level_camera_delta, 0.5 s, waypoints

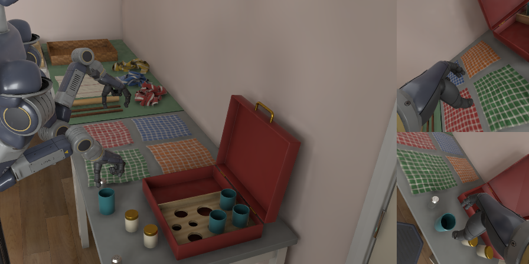R -267 807 1150, 1 100 0, 60 0 80, 72, tips 15 3 124, 24 91 125, 6 90 126, -10 40 66, -21 39 60. L -301 690 1503, 0 100 0, -92 0 -39, 69, tips 14 -5 124, 24 -88 126, 7 -89 125, -10 -40 66, -21 -39 60. Base. Camera 952, 3 47 88, 100 -5 0

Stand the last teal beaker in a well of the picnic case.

R489573503500500500500t500500500i500499500m500500500r500500500l501500500 L500500500500500500500i500500500m500500500r500500500l500500500
